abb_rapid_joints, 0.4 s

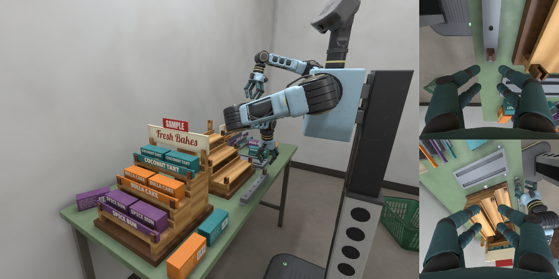R joints 124 67 -105 105 114 -90 -120, 454 -268 393, 9 23 -97, -93 36 0, 28, tips 19 -22 131, 19 22 131, -19 22 131, -19 -22 131. L joints 70 1 -104 96 65 -65 -80, 300 -136 80, 0 -24 -97, 100 -1 0, 29, tips 19 23 131, 19 -22 131, -19 -22 131, -19 22 131. Torso joints 763. Base. Camera 6 907 532, 51 -80 -31, -85 -53 0
T_ROB_R: MoveAbsJ [123.7,67.2,-104.7,105.3,113.9,-90.0,-119.9], vmax, fine, tool0;
T_ROB_R: g_MoveTo 28.4;
T_ROB_R: Set_thumb [19.0,-22.4,130.8];
T_ROB_R: Set_index [18.6,22.1,131.2];
T_ROB_R: Set_middle [-18.6,21.7,131.1];
T_ROB_R: Set_ring [-18.6,-21.6,130.7];
T_ROB_L: MoveAbsJ [69.7,1.2,-104.3,96.5,65.1,-65.0,-79.7], vmax, fine, tool0;
T_ROB_L: g_MoveTo 29.1;
T_ROB_L: Set_thumb [18.5,23.0,131.0];
T_ROB_L: Set_index [18.6,-22.3,130.9];
T_ROB_L: Set_middle [-18.6,-22.4,130.8];
T_ROB_L: Set_ring [-18.6,22.3,131.2];
Set_torso [762.8];
Set_base [0.0,0.0,0.0];

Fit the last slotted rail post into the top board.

T_ROB_R: MoveAbsJ [125.3,69.3,-103.5,105.5,114.6,-93.5,-119.6], vmax, fine, tool0;
T_ROB_R: g_MoveTo 28.7;
T_ROB_R: Set_index [18.6,22.7,131.2];
T_ROB_R: Set_middle [-18.6,21.7,131.2];
T_ROB_R: Set_ring [-18.6,-21.7,130.6];
T_ROB_L: MoveAbsJ [69.2,0.6,-104.5,95.5,65.0,-64.6,-80.0], vmax, fine, tool0;
T_ROB_L: Set_thumb [18.5,22.5,131.4];
T_ROB_L: Set_index [18.6,-22.2,131.0];
T_ROB_L: Set_middle [-18.6,-22.3,130.8];
T_ROB_L: Set_ring [-18.6,23.1,131.2];
Set_base [0.1,0.0,0.0];
